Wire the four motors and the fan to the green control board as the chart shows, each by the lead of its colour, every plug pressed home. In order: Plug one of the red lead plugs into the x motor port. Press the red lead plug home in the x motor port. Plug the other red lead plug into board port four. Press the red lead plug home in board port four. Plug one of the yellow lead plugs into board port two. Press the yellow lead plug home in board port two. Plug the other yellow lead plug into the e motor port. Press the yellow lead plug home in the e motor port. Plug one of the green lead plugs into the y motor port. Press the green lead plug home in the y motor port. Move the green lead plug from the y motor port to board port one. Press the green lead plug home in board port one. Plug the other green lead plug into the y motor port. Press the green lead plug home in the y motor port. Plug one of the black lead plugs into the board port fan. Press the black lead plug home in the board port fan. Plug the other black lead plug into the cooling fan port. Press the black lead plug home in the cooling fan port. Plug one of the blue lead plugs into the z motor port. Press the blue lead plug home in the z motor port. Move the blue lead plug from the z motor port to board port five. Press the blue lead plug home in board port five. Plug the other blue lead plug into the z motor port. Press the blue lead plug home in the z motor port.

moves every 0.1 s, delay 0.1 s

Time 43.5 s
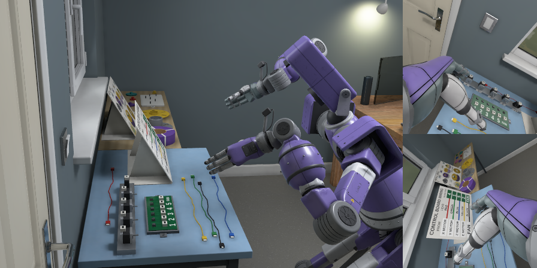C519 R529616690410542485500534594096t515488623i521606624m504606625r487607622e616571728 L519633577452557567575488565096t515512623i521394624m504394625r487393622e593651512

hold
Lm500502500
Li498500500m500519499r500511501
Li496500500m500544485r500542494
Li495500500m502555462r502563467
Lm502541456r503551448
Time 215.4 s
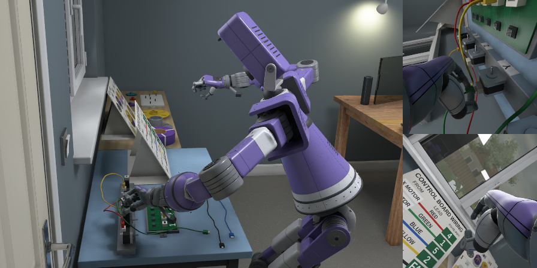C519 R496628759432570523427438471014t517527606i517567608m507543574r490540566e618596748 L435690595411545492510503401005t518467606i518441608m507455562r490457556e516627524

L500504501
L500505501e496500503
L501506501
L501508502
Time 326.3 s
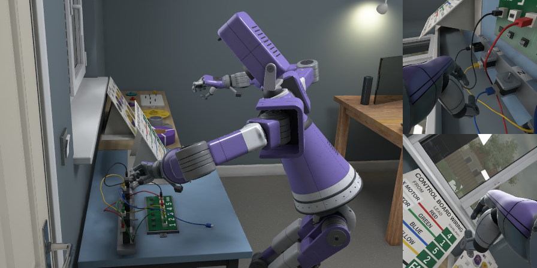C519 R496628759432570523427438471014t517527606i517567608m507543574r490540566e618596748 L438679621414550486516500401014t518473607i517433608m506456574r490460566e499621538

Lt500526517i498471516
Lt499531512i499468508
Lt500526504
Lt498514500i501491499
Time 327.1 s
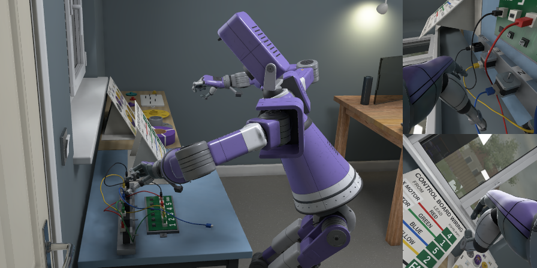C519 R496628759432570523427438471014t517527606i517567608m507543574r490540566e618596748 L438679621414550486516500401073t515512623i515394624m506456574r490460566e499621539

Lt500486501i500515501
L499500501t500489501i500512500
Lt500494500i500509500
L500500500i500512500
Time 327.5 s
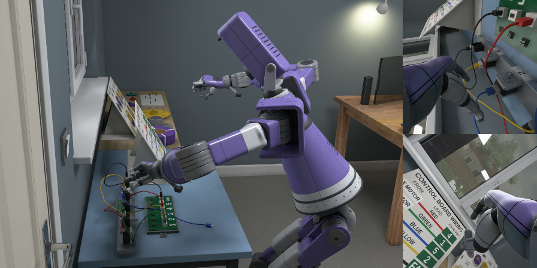C519 R496628759432570523427438471014t517527606i517567608m507543574r490540566e618596748 L438679621414550486516500401048t515497627i516412626m506456574r490460566e498621539

Lt500499498i500511500
Lt500493499i500511499
Lt500490500i500512500
Lt500489500i500512500
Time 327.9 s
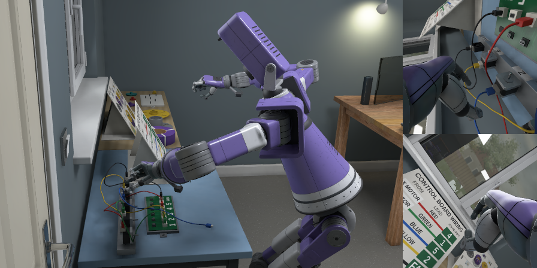C519 R496628759432570523427438471014t517527606i517567608m507543574r490540566e618596748 L438679621414550486516500401039t515494625i516424625m506456574r490460566e498621539

Lt500489500i500504500
Lt499490500i499504500
Lt500490500
Lt500498500i500503500
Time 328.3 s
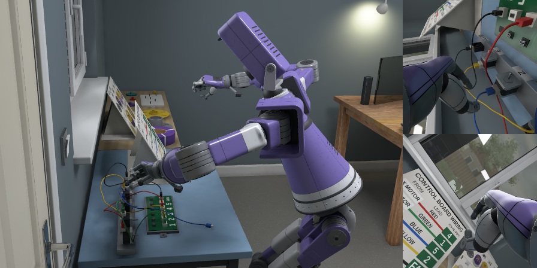C519 R496628759432570523427438471014t517527606i517567608m507543574r490540566e618596748 L438679621414550486516500401020t515479625i515433626m506456574r490460566e498621539

Lt501487497i502514496m500500498r500500499
Lt500496500i500501500m500500501r500500501
Lt500493499i500505499m500501500r499500500
Lt501486496i502511496m500500498r500500498
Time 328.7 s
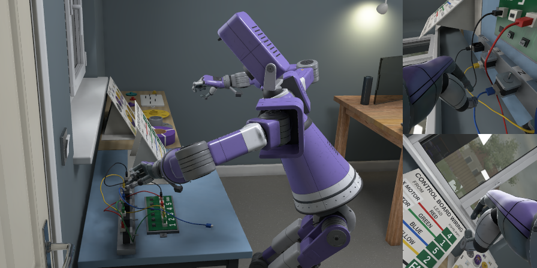C519 R496628759432570523427438471014t517527606i517567608m507543574r490540566e618596748 L438679621414550486516500401007t516470624i516440625m506456574r490460566e498621539

Lt499501501i499496501m500499500r500501500
Lm500500501r500500501
Li498488503m500500502
hold
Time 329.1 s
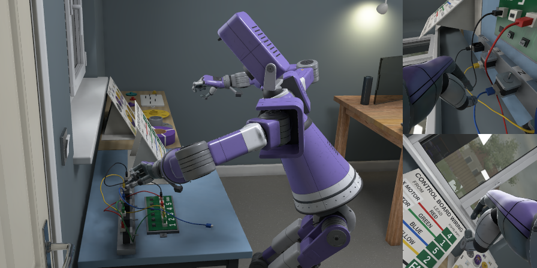C519 R496628759432570523427438471014t517527606i517567608m507543574r490540566e618596748 L438679621414550486516500401008t515469624i515438625m506456574r490460566e498621539

hold
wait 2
L498505500
L497510500
L497513499
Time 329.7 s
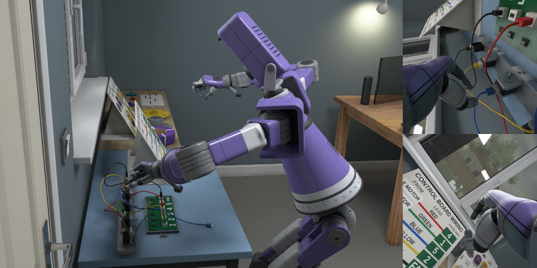C519 R496628759432570523427438471014t517527606i517567608m507543574r490540566e618596748 L438680621414550486516500401011t514471625i515436626m506456575r490460566e498621539

L497513499
L497513499
L496513499
L496513499
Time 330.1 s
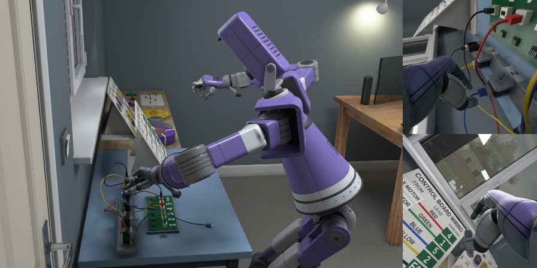C519 R496628759432570523427438471014t517527606i517567608m507543574r490540566e618596748 L436685621414550486516500401011t514471625i515436626m506456575r490460566e498624540

L497512500
L498507500
hold
hold
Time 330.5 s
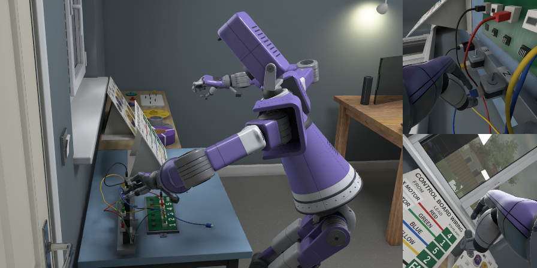C519 R496628759432570523427438471014t517527606i517567608m507543574r490540566e618596748 L435690621414550486516500401011t514471625i515436626m506456575r490460566e498627541

hold
Lt501492500i501505500
hold
Lt500492500i500506500
Lt500497499i500502500
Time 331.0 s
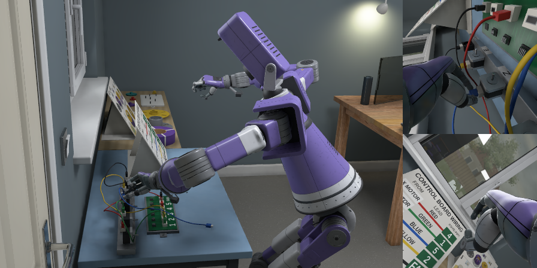C519 R496628759432570523427438471014t517527606i517567608m507543574r490540566e618596748 L435690621414550486516500401005t515467625i516439626m506456575r490460566e498627541

Lt501487495i501511496m500500498r500500498
L500500500t503476490i504521491m500500497r500500497
Lt503469487i505528487m500500497
Li505527487m500500497r500500497
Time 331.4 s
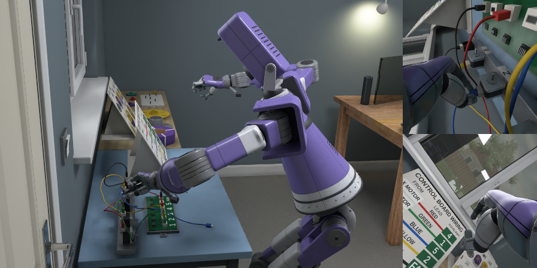C519 R496628759432570523427438471014t517527606i517567608m507543574r490540566e618596748 L435690621414550486516500401003t515465625i516440625m506456572r490460564e498627541

Lm500500497r500500497
Lt503471487m500500497
Lm500500497r500500497
hold
Lm500500497r500499497
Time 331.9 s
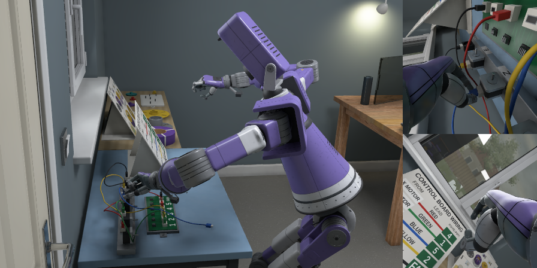C519 R496628759432570523427438471014t517527606i517567608m507543574r490540566e618596748 L435690621414550486516500401002t515465625i516440625m506456568r490460561e498627541

hold
Lm500500497r500499498
L500498501
L500496501
L500495501m500499498r500499499
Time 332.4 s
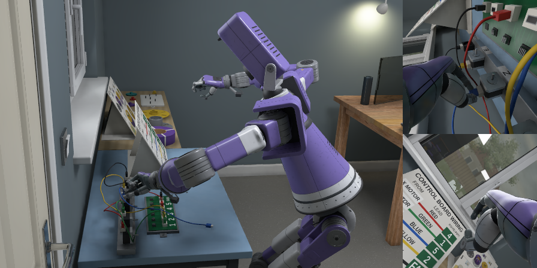C519 R496628759432570523427438471014t517527606i517567608m507543574r490540566e618596748 L435689621414550486516500401002t515465625i516440625m507456564r490458557e498627541

L500494500500500500500
L501493500
L501491501
L501489501
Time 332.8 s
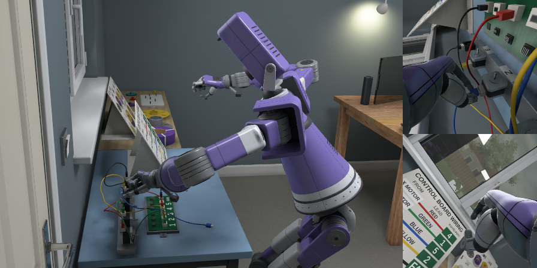C519 R496628759432570523427438471014t517527606i517567608m507543574r490540566e618596748 L435688621415550486516500401003t516465625i517440625m507455563r490457556e498626541

L501490499e499490498
L500487499
L500489500
L500494500t505472488
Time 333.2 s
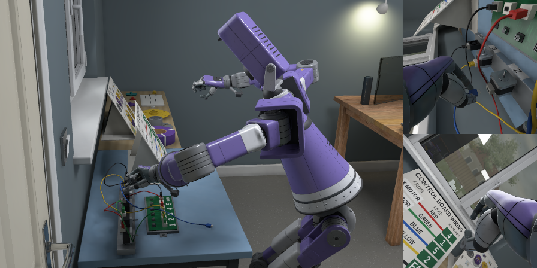C519 R496628759432570523427438471014t517527606i517567608m507543574r490540566e618596748 L435683621414550486516500401002t514464624i517440625m507455563r490457556e498623540

hold
hold
hold
L500496500t505476490i503523490
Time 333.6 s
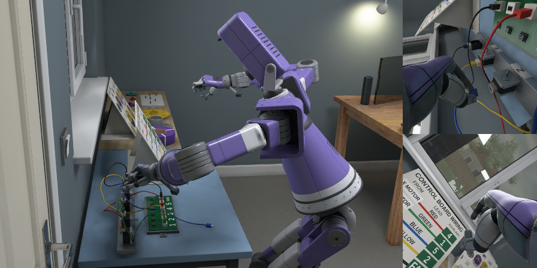C519 R496628759432570523427438471014t517527606i517567608m507543574r490540566e618596748 L435682621414550486516500401002t514465624i517440625m507455563r490457556e498622540

L500492500t505479492i503520492
L500492500t505481493i501518492
Lt506483494i497517493
Lt506484495i498516494
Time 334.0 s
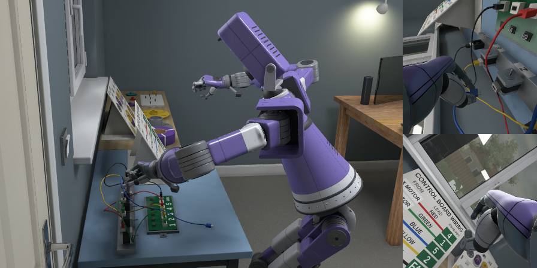C519 R496628759432570523427438471014t517527606i517567608m507543574r490540566e618596748 L435679621415550486516500401002t514464624i519440626m507455563r490457556e498620539

Lt505485495i500516494
Lt503485495i502515495
Lt501486495i502514495
hold
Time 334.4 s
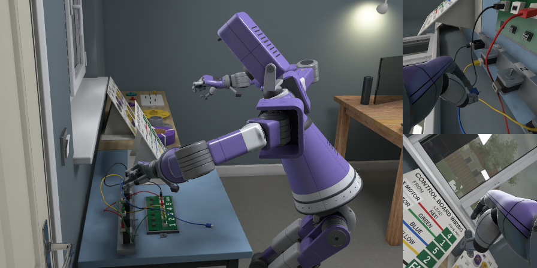C519 R496628759432570523427438471014t517527606i517567608m507543574r490540566e618596748 L435679621415550486516500401003t518465625i516439625m507455562r490457556e498620539

L507496503502499501500t500486496
L518491508506497502500
L529484513509496503500
L536479517512496505500t500486495e502509500
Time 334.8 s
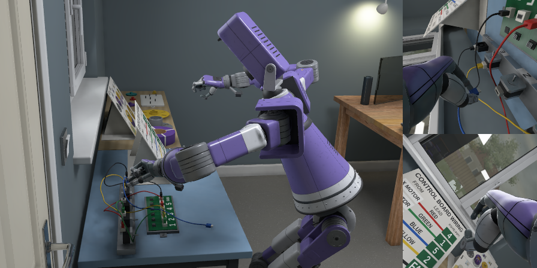C519 R496628759432570523427438471014t517527606i517567608m507543574r490540566e618596748 L438677622414550486518504402003t517465625i515440625m507455562r490457556e499621538

L539478520513496507500
L541479522513496507500
L542488524512497507500
L541500525509499506500
